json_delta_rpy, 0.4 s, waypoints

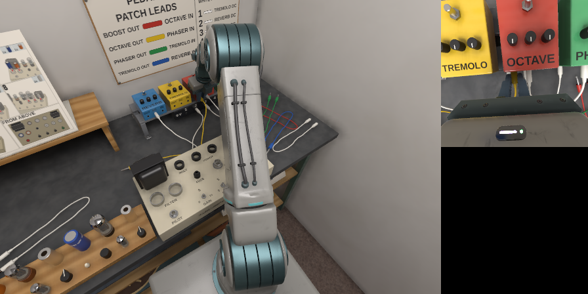R 686 -193 103, 31 2 -95, 6 -100 0, 13. Base. Head -30 50. Camera -9 111 666, 56 -32 -76, -50 -87 0

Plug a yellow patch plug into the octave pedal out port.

{"arm": {"position": {"x": -0.5, "y": 0.3, "z": 0.4}, "rotation": {"roll": 0.3, "pitch": -0.3, "yaw": 0.3}, "grip": 0.20}, "base": {"forward": 0.1, "left": 0.0, "turn_left": 0.0}}
